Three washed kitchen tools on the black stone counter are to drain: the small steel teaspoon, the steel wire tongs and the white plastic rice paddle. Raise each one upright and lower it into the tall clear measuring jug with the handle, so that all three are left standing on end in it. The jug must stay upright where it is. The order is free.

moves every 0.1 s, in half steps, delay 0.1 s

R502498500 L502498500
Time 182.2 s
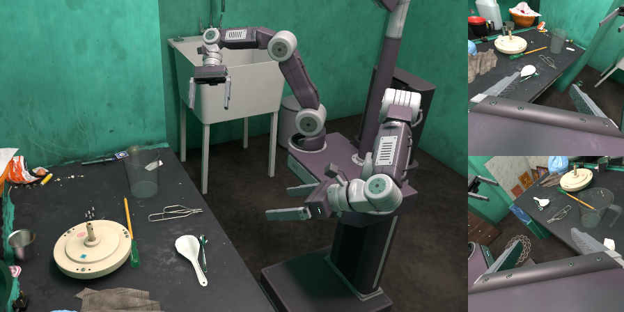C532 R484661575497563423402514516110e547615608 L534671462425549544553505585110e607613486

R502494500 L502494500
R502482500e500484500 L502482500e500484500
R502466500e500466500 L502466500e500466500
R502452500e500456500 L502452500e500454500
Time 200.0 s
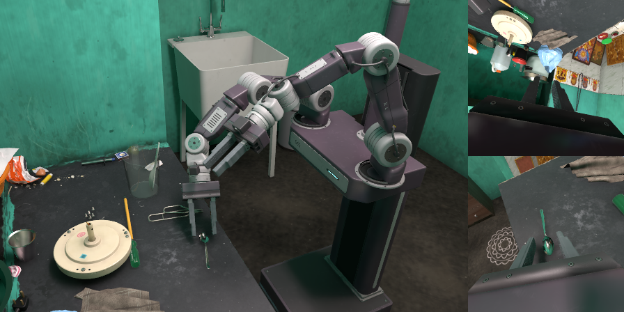C532 R486717479511571431401501484048e522634558 L491646461433548444565501424029e594586509

R502518500
hold
hold
hold
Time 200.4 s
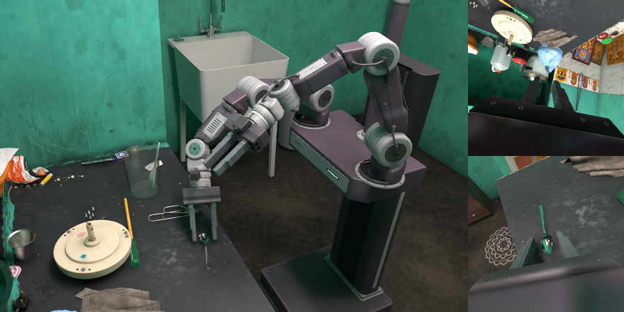C532 R486722479511571430401500484048e521637557 L491646462433548444565501424029e594586509

R502500500500500500460
R502500500500500500460
R502500500500500500460
R502500502500498500473
R502496502
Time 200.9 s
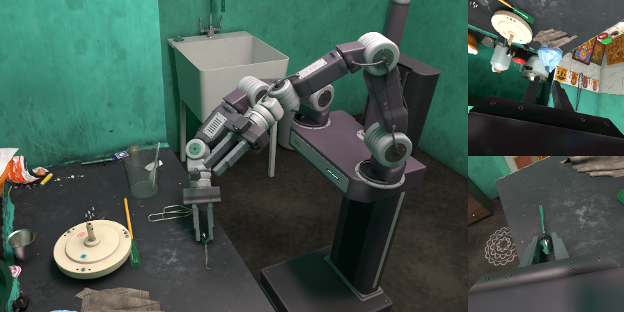C532 R486722479511571430401500485027e521637557 L491646462433548444565501424029e594586509

R501474506502496502500
R499448512503494506500
R495432522506486515500
R490430529509480523500
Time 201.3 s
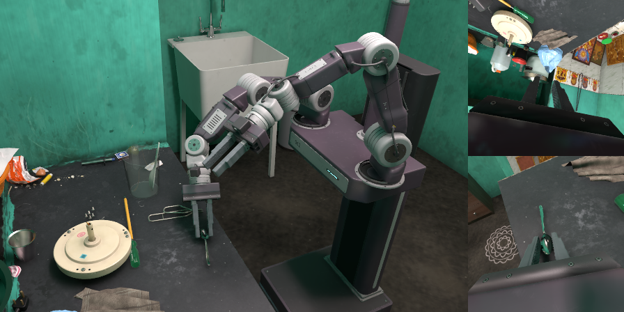C532 R486717480511572431402498482027e522633558 L490646461433548444565501424029e594586509

R484434532511478528500
R478442534511478528500
R472448533511478529500
R468450532511480529500
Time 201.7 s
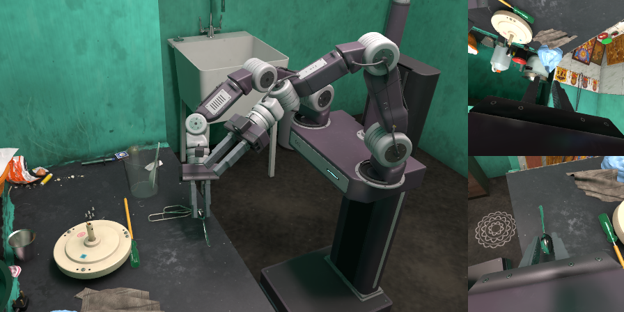C532 R482704486507578438407482467027e525623561 L491646462433548444565501424029e594586509

R466450532512480530500
R464452532512482532500
R460452531512482532500
R456452531512482532500
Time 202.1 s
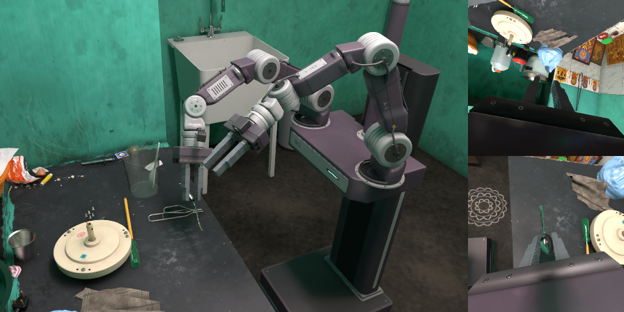C532 R476695492500583444417468454027e527617564 L491646462433548444565501424029e594586509

R454452531512484532500
R452450532512486532500
R450450532514486532500
R448450534516486532500
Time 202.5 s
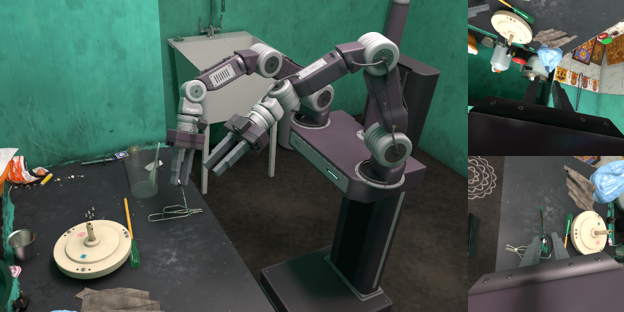C532 R465684499485586451435454440027e528613566 L491646462433548444565501424029e594586509

R448452534516486532500
R447452536518488532500
R447452538520490533500
R447454538520490531500
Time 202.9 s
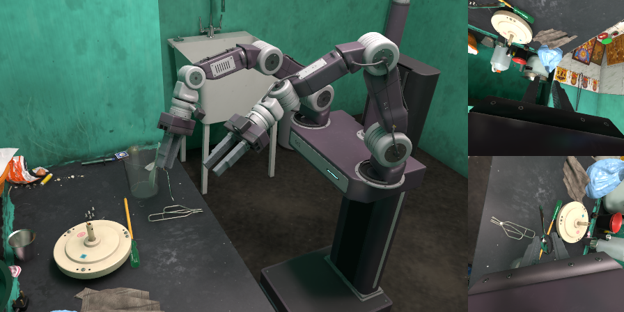C532 R453674506470586459453449428027e529612567 L491646462433548444565501424029e594586509

R449454540521490529500
R448456544523490529500
R450458546525492529500
R454462549527492527500
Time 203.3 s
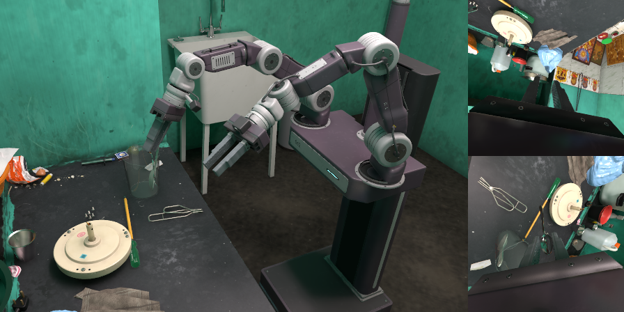C532 R442664515454584470469453417027e528612568 L491646462433548444565501424029e594586509

R459464551529492526500
R461468554530494522500
R467474556532494520500
R471482557534494516500
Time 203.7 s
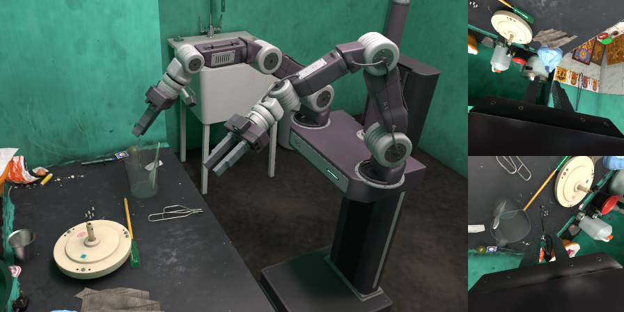C532 R433657525441579483482466408027e528612568 L491646462433548444565501424029e594586509

R479488556535496514500
R485492555533496510500
R490496549531496508500
R495498540526496505500
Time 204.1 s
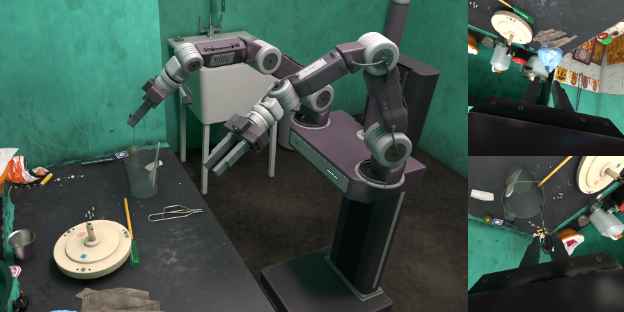C532 R427655537434575499488488401027e528612569 L491646462433548444565501424029e594586509

R499500524516498502500
hold
hold
hold
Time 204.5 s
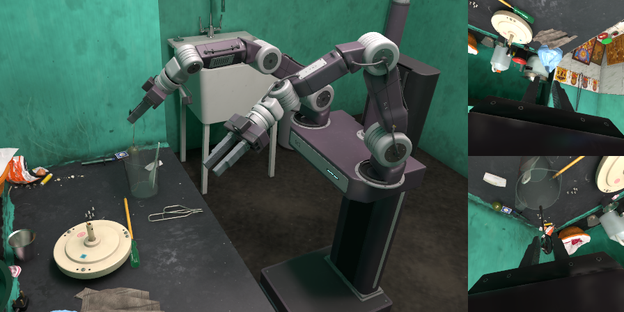C532 R426655542432573507490501400027e528612569 L491646462433548444565501424029e594586509

hold
hold
R504498500
hold
R504498500
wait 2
R502528502500500496500
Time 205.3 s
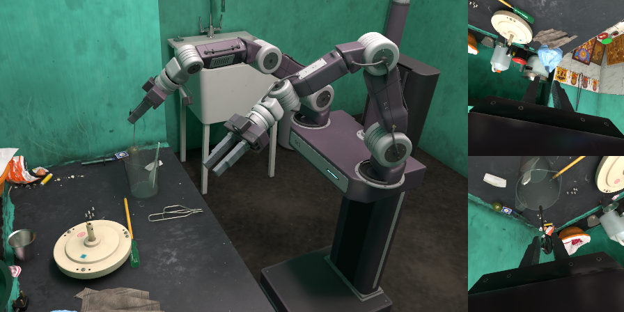C532 R427655542433573507490500401027e528611569 L491646462433548444565501424029e594586509

R500562502501500492500
R496586502499500490500
R494596503499500490500
R494600503499500490500
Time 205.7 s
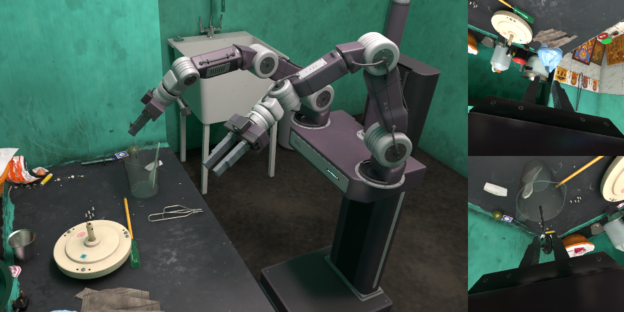C532 R426669542437577507490501401027e525615568 L491646462433548444565501424029e594586509

R494598503497500490500
R496588503497500490500
R496576502497500492500
R496560502
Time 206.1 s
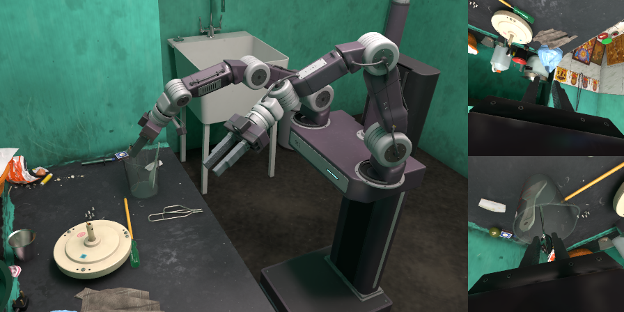C532 R424689543443582507490501401027e520624567 L491646462433548444565501424029e594586509

R496542502498500496500
R500522502
hold
hold
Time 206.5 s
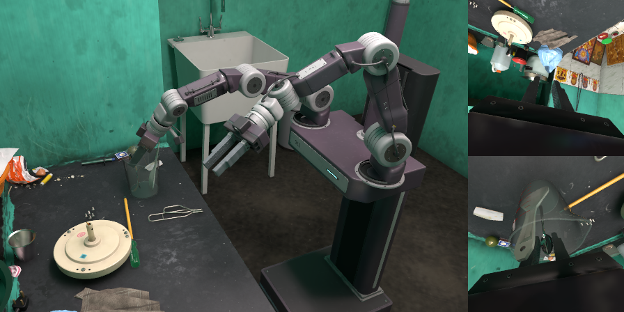C532 R423697543445583506490500401027e517631567 L491646462433548444565501424029e594586509

hold
hold
R502496500
hold
R502496500
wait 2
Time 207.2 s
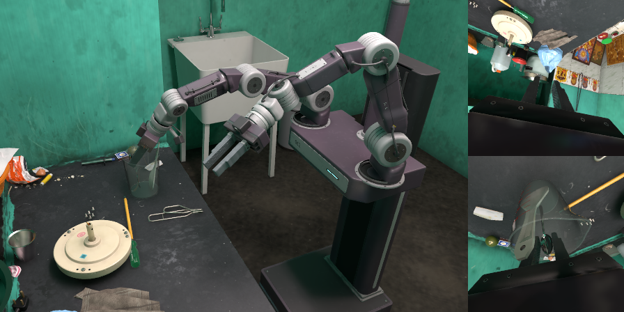C532 R423696543445583506490500401027e517631567 L491646462433548444565501424029e594586509

R502498500500500500510
R502498500500500500509
hold
hold
R506494501
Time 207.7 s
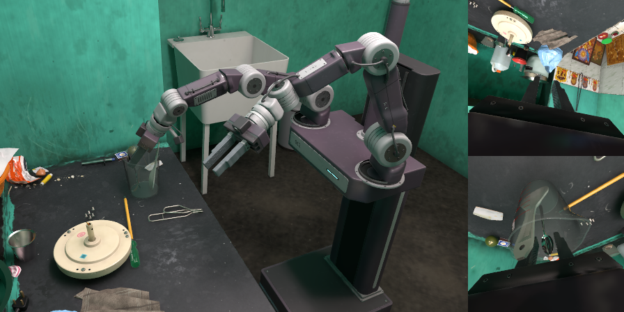C532 R423696543445584506490500401036e517631567 L491646462433548444565501424029e594586509

R514470500
R526442499502498500500
R538422499504494500500
R544418499508490499500
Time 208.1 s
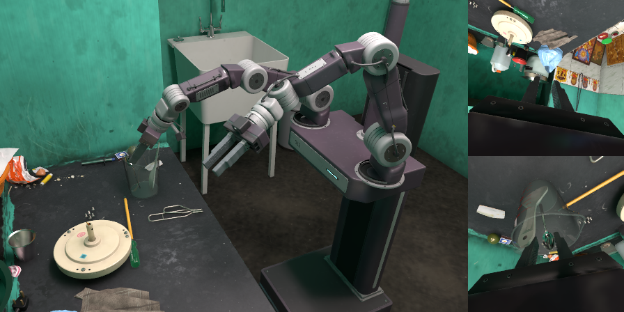C532 R425691543445583506490501400036e519626567 L490646462433548444565501424029e594586509

R542432499516482500500
R538450499522474501500
R537462496524470501500
R533464496524470503500
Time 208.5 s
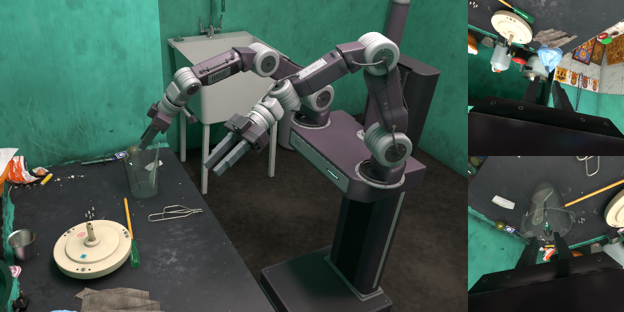C532 R433678542444583507500508400036e527613568 L491646462433548444565501424029e594586509

R529464491524468503500
R528464489524468505500
R526466487524468505500
R524466487523470507500
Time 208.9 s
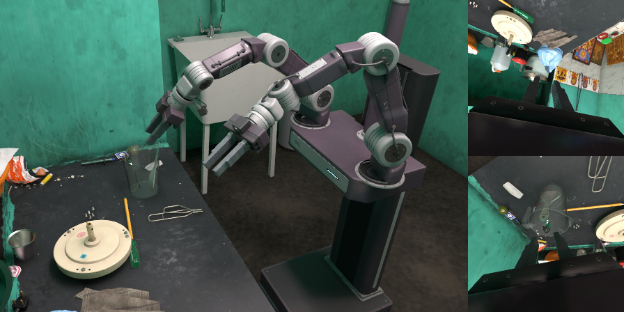C532 R439670540440579508525528407036e534605569 L491646462433548444565501424029e594586509

R522470487522470505500
R522478487524470505500
R520484488524470505500
R517488490524470505500
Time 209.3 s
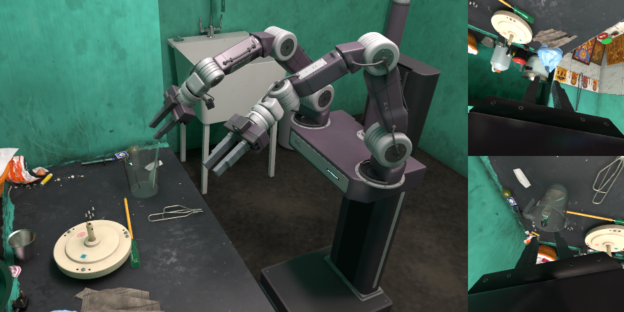C532 R444664537435576507543544421036e539600569 L491646462433548444565501424029e594586509

R517494492524470503500
R517498490526470503500
R517500490526470503500
R517502492526472501500
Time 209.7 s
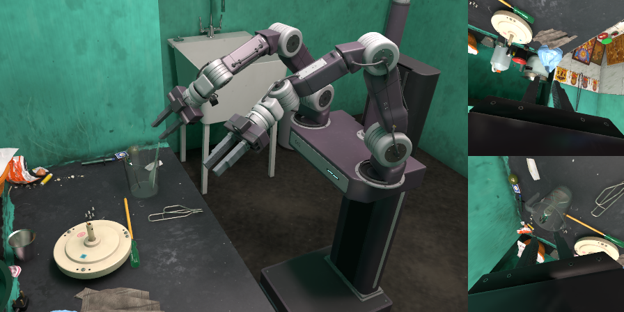C532 R447663535432573505555556438036e543598570 L491646462433548444565501424029e594586509

R517504492526472501500
R515506490526470501500
R515508490524470501500
R515510490524472501500
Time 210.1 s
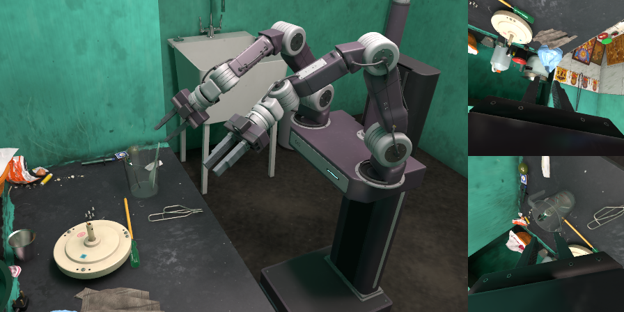C532 R450664533430571504566567466036e545597570 L491646462433548444565501424029e594586509

R515512490526472501500
R515514490526470501500
R517516490526470501500
R517516490524472501500
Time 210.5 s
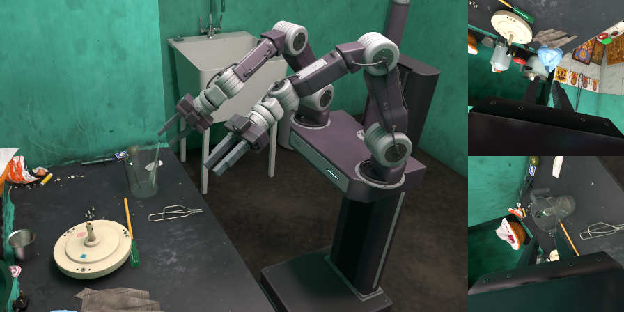C532 R453666531428570502570572494036e546596569 L491646462433548444565501424029e593586509

R517516490524472501500
R516518488524470501500
R516520488526470501500
R517520490526470501500
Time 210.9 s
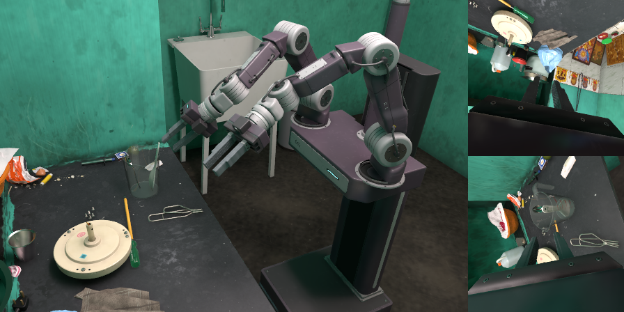C532 R456670528428569499567571522036e547596568 L491646462433548444565501424029e593586509

R518522488524470499500
R518522488524470499500
R520524488524470499500
R520524488524470501500
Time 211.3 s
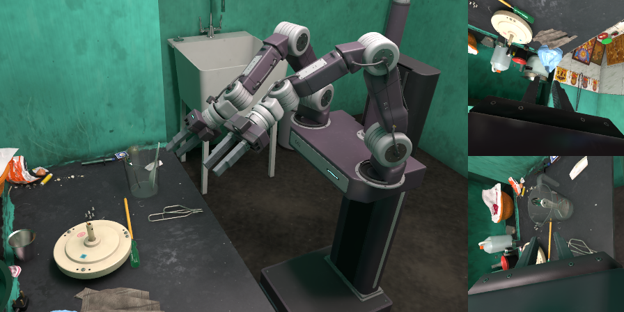C532 R459675525428570497560564548036e548596567 L491646462433548444565501424029e593586509

R520526488524470501500
R520526488524470499500
R520526488524470499500
R520528488524470499500
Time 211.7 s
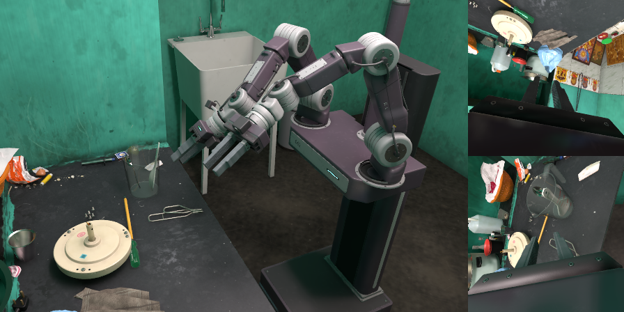C532 R463680523429570494548555568036e548597566 L491646462433548444565501424029e593586509

R522530489524470499500
R522530489524470499500
R522530487522468499500
R524532487522468499500
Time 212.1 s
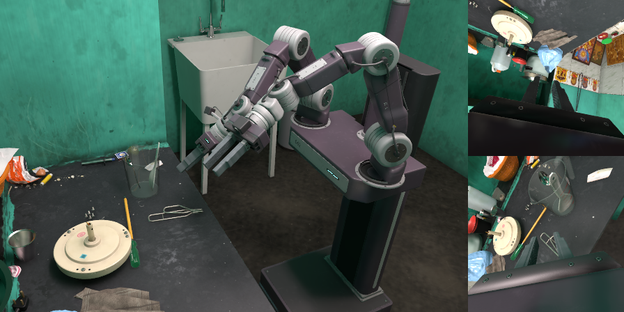C532 R467687520431572491529539588036e547599563 L491646462433548444565501424029e593586509

R526532489522468499500
R526532489522468499500
R523532491522468499500
R523534491522470499500
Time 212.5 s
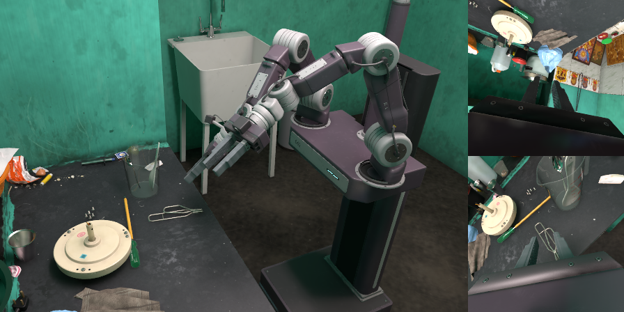C532 R472694517435575488508523597036e547600561 L491646462433548444565501424029e593586509

R525534491520470498500
R525532491518470498500
R525532493518470498500
R523528493516474500500
